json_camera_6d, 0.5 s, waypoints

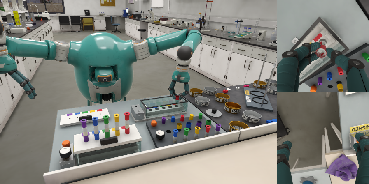R -457 12 668, 0 91 41, 99 -6 14, 126, tips 0 -75 146, 12 74 147, -12 74 147. L 211 24 999, -5 90 43, 86 26 -44, 10, tips 0 13 145, 12 -13 147, -12 -14 146. Camera 527, 1 -91 -41
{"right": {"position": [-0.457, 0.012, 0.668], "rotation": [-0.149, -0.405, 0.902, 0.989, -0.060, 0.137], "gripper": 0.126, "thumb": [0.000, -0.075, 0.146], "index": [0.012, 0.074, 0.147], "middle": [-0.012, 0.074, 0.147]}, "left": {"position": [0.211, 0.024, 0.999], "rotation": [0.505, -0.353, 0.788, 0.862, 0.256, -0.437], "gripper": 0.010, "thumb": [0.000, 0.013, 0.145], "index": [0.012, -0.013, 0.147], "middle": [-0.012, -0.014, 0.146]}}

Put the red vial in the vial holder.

{"right": {"position": [-0.457, 0.012, 0.668], "rotation": [-0.149, -0.405, 0.902, 0.989, -0.060, 0.137], "gripper": 0.126, "thumb": [0.000, -0.075, 0.146], "index": [0.012, 0.074, 0.147], "middle": [-0.012, 0.074, 0.147]}, "left": {"position": [0.211, 0.033, 1.003], "rotation": [0.504, -0.372, 0.779, 0.862, 0.275, -0.426], "gripper": 0.000, "thumb": [0.000, 0.003, 0.140], "index": [0.012, -0.004, 0.144], "middle": [-0.012, -0.006, 0.143]}}
